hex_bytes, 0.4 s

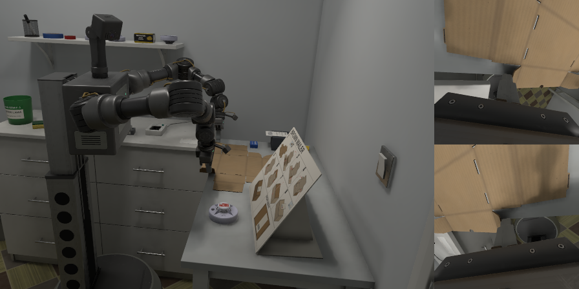R -10 585 1306, 9 93 35, -11 36 -93, 0. L 29 585 1639, 1 93 -37, -11 -36 -93, 0. Base. Camera 628, 1 34 94, 100 -4 0

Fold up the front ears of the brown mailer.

7F35CF82E6F07FA7F0FF17F9A30829909801813FEB800800800
